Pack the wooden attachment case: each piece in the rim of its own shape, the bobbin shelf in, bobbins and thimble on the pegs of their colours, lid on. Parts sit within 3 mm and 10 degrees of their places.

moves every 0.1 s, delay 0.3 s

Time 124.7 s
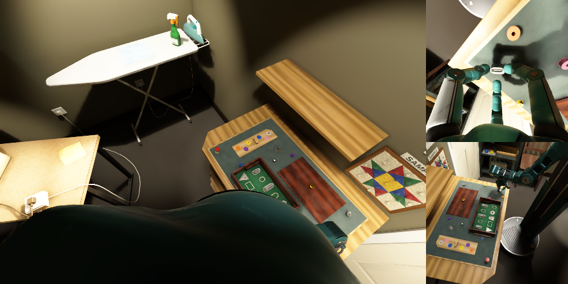C558 R587716244504599488566506575031t500476652i521512653m479512652e533640253

hold
hold
hold
hold
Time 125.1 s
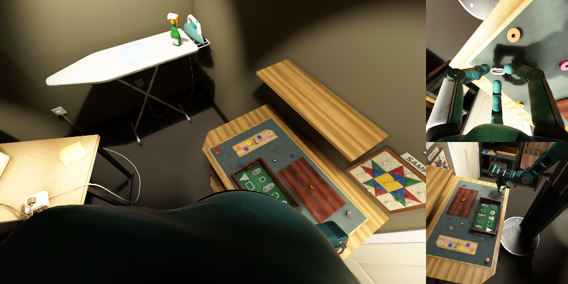C558 R587716244504599489566506575031t500476652i521512653m479512652e534640253

hold
hold
hold
R501503500
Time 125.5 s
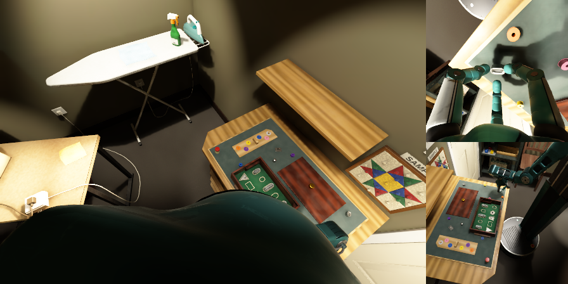C558 R587716244504599489566506575031t500476652i521512653m479512652e534640253

R501505500500501501500
R501506500
R501507500500501500500
R500506500
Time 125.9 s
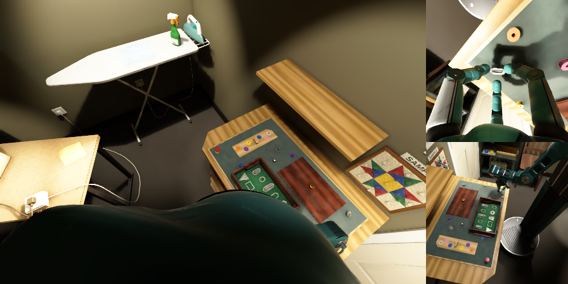C558 R587717244504599489566506575031t500476652i521512653m479512652e534640253

R500504500
R500503501
hold
hold
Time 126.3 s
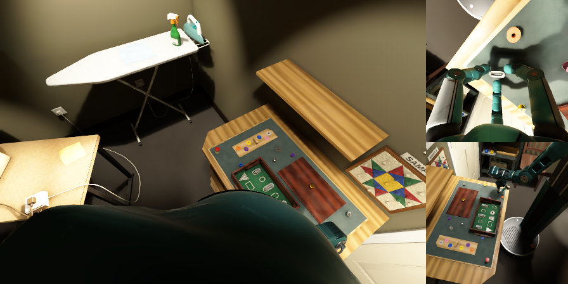C558 R587719244503599488567506574031t500476652i521512653m479512652e536639253

hold
Rt500505500i495497499m504498500
hold
R500501500t500505500i495497500m504498500
Rt500505500i496498500m504498500
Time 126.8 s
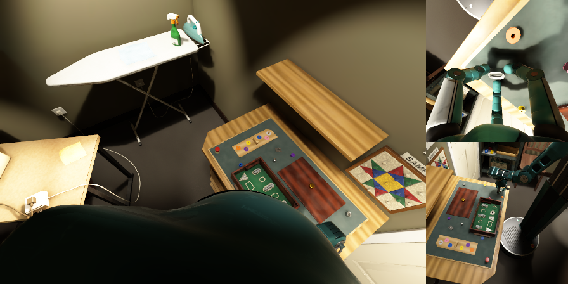C558 R587720244503599488567506574031t500476652i521512653m479512652e537639253

Rt500501500i499500500m501499500
Rt500503498i496497497m506497497
R500499500t500506497i492495495m509495495
Rt500505498i494496497m508496496
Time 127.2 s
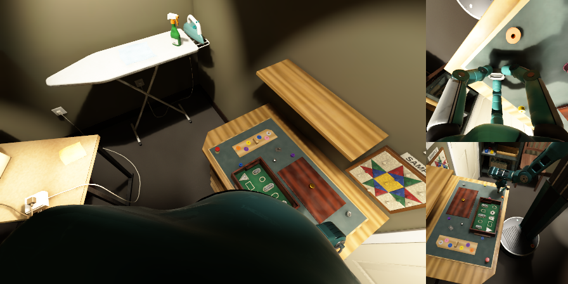C558 R587720244503599488567506574021t500482653i516509653m483510653e537639253

R499497499t500503498i496498498m506497497
R499495500
R500495500
R500496500t500503499
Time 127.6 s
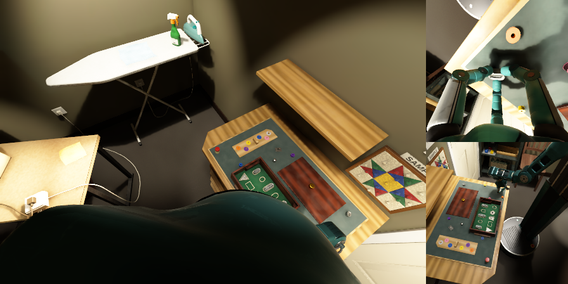C558 R587720244503599488567506574020t500482652i515509652m483510652e537639253

hold
hold
hold
R501494503500498496500
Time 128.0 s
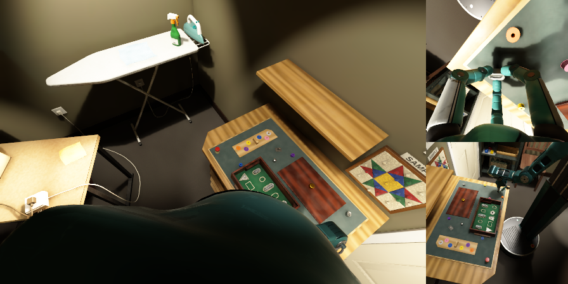C558 R587718244503599489567506574020t500482652i515509652m483510652e536640253

R501486507499494491500
R502472515499486486500
R503461525499478484500i495498499m507496497
R506463534498471491500i496498499
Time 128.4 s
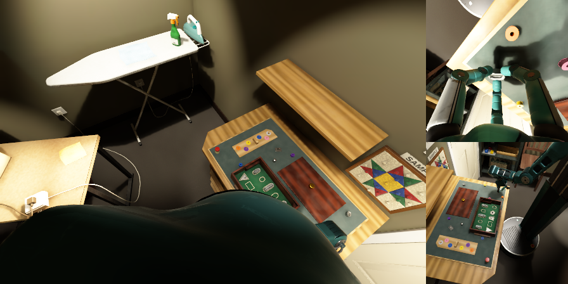C558 R587716245508599489566504575020t500482652i515509651m483510652e534640253

R510473540497466501500t500504499i495498498m508495496
R514486543496464508500t500504498i494498497m509495496
R515495544495463511500t500502499i496499498m507496497
R514499544496464513500i497499498
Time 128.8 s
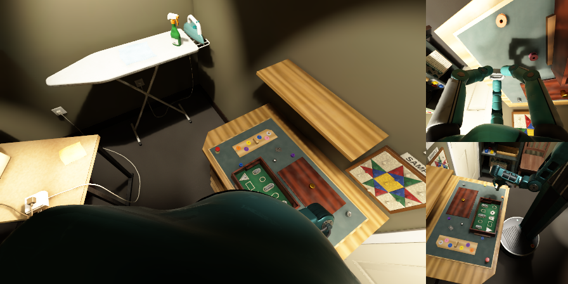C558 R590702257526596493535497594020t500482652i515509652m483510652e520644253

R512500544496465514500i496499499
R511499544497465511500t500503499i495499498
R511499544499465508500t500504499i494498498m508495496
R511500543500467506500t500505498i494498497m509494495
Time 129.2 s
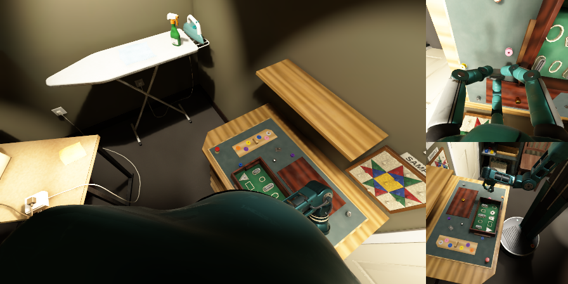C558 R595699276511599497481505598020t500482652i515509651m483510652e527642260

R511500542501468503500i494498497
R511499539502471501500i494498497m509494496
R508499532503477501500i494498497m508495496
R505500521502485500500i494498497
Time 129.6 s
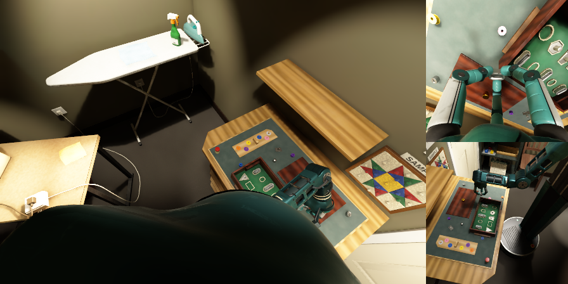C558 R600699295501600497435503576019t500483652i514508651m483510652e535637269

R503500511502492500500i494499498m509494496
R501500504501497500500t500503499i495499499m508495497
Rt500502499i497500499m506496497
Ri496500499m507495497
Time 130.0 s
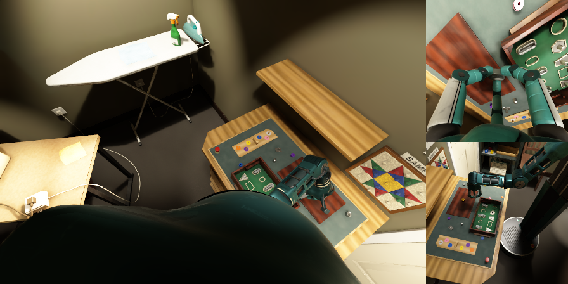C558 R603700307500600499415500553019t500483652i514508651m483510652e537634274

Ri496500498m508495496
Ri496500499
Ri496500499
R500499500i496500499
Ri496500498e499507499
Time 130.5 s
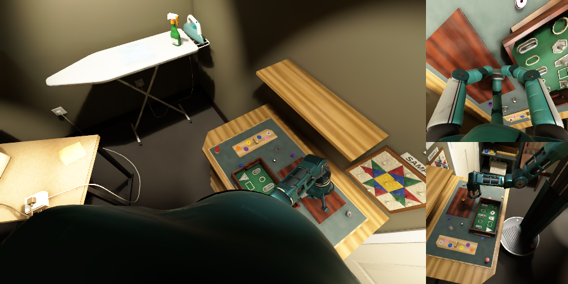C558 R603699307500600500414500552020t500482652i515509652m483510652e537634275

Ri496500498e499512499
Ri496500498e499514499
R500499500i496500499e499514499
Ri496500499e499515499
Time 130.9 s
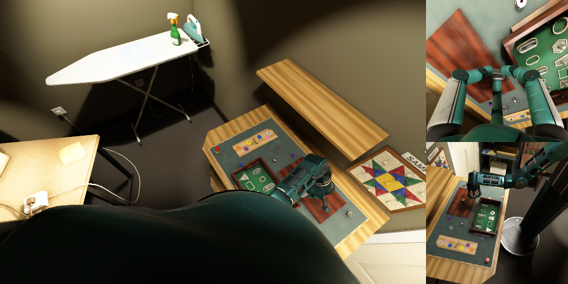C558 R603698307500600500415500552020t500482652i515509652m483510652e537634275

Ri496500499e500517500
Ri496500499e500519500
R500499500i496500499e501520501
Ri496500499m508495496e502520501
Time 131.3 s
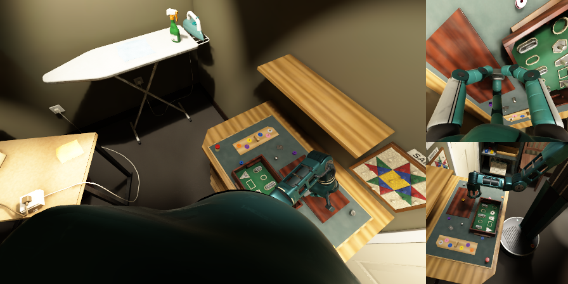C558 R603691307500600500415500552020t500482652i515509652m483510652e537634274

Ri496500499e502519502
Ri496500498e503519502
Ri496500498e503519503
Ri496501498m507495496e504519503
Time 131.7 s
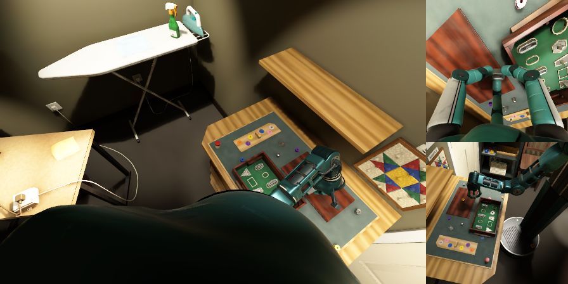C558 R603682307500600500415500552020t500482652i515509652m483510652e537633275

Ri496501499m507495496e504518503
Ri496501499e504517503
R500500500i496501499e504515503
Rt500502499i496501499m508495496e504513503
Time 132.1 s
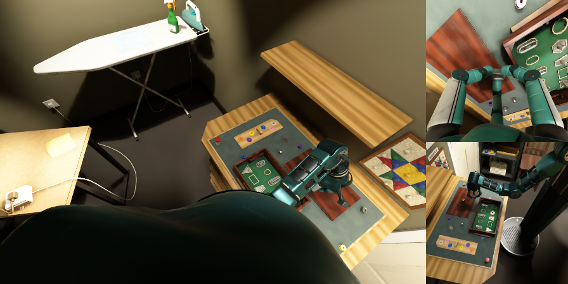C558 R603673307500600500415500552020t500482652i515509651m483510652e539632276

Ri496501499e503511503
R500501500i496501499e503510502
Ri496501499e502508502
Ri496501499
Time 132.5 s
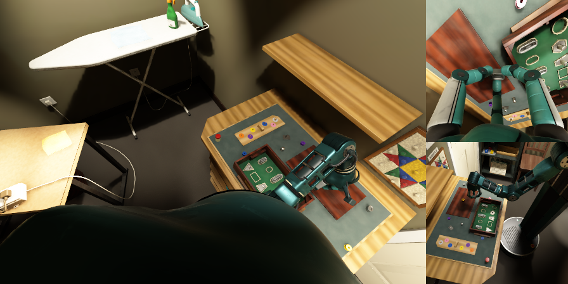C558 R603665307500600500415500552020t500482652i515509651m483510652e540631277

Ri496501499e501503501
Ri496501499
Ri496501499
Ri496501499
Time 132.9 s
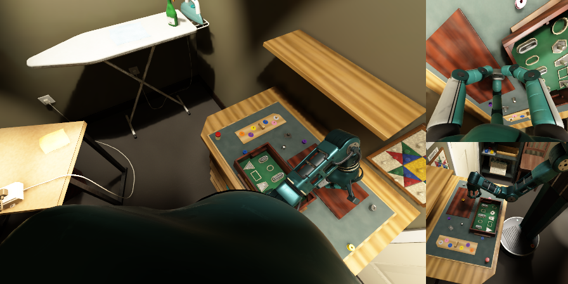C558 R603662307500600500415500552020t500482652i515509651m483510652e541631278

Ri496501499
Ri496501499
R499501500i496501499
R495500500500497499500i496501499
R488500501501493498500i496501499
R473500502502485496500i496501499
R458501503502476494500i496501499
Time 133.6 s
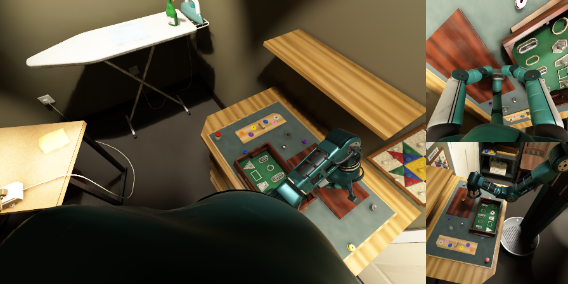C558 R603661307500600500415500552020t500482652i515509651m483510652e542631278

R450505503501471492500i496500499m508495496
R451511502501472492500t500503499i495500499m509494496
R465526502501480494500t500504498i494500498m509494495
R482538501500488497500i493499497m509494495
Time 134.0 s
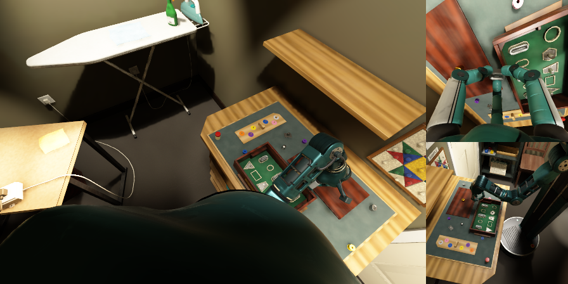C558 R592661308505600503405504532020t500482652i515509651m483510652e531638273

R493534501i493500498m509494496
R498521501i494500498m509494496
R500510500i494500498m509494496
Rt500502500i497501499m506495497
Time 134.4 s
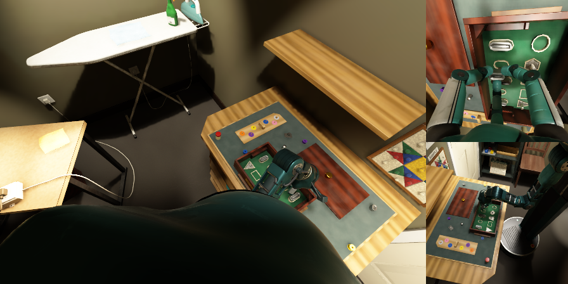C558 R577671309514599506401514501019t500483651i515508651m483510652e515644259

R500501500i497501499m506495497
Ri496501499m507495497
Ri496501499m508494496
Ri496501499m508494496
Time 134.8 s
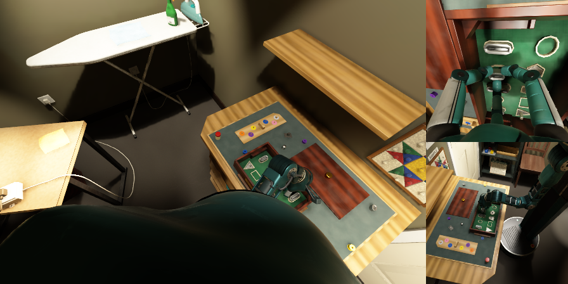C558 R576677309513599506401513500019t500482652i515509652m483510652e512645257

Ri496501499
Ri496501499m508495496
Ri496501499
Ri496501499m508495496
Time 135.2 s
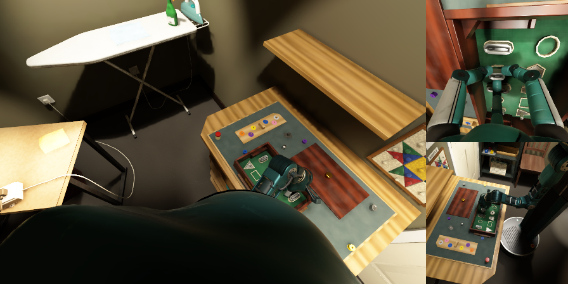C558 R577677309513599506401513501020t500482652i515509652m483510652e512645257

Ri496501499
Ri496501499
Ri496501499
Ri496501499
Ri496501499m507495497
Ri496501499m507495497
Ri496501499m507495497
Ri496501499m508494496
R500501499502500503500i496501499m508494496
R500502498503500505500i496501499m508495496
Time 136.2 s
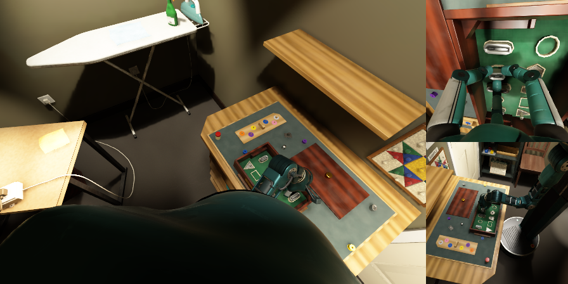C558 R577677309513599506401513501020t500482652i515509652m483510652e512645257

R501503498i496501499
R501504499i496501499
R500505500i496501499
R499505500i496501499m507495497
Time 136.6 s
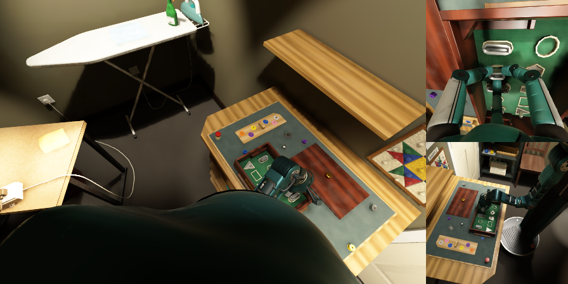C558 R576678309510599508400510501020t500482652i515509652m483510652e513645257

R500503500i496501499m507495497
Ri496501499m507495497
Rt500503499i495501499m509494496
Rt500504498i495500498m509493495
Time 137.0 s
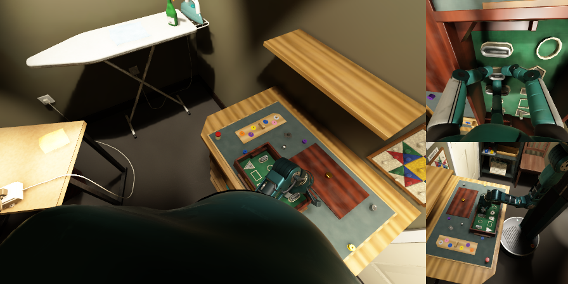C558 R577680309509599509400509501020t500482652i515509652m483510652e513645256

Rt500505498i494500498m509493495
Ri494500498m509494496
Rt500502499i496500499m506496497
R500501500t500501500i499500500m502499499
Rt500499500i501500500m499500500
